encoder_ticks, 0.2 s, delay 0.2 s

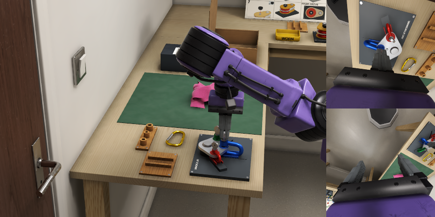R joints 150 37 73 110 101 117 -151, 345 -100 352, 0 0 -100, 0 100 0, 94. L joints 143 50 30 123 -49 -74 34, 420 244 84, -1 0 -100, 61 79 0, 4. Torso joints 761. Camera -700 1032 839, 79 -42 -45, -47 -88 0
3755,2470,2874,3299,3200,3380,325,94,3674,2621,2387,3450,1492,1207,2431,4,761

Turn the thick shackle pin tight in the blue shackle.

3754,2470,2874,3299,3200,3379,325,94,3588,2698,2491,3451,1454,1116,1835,0,761
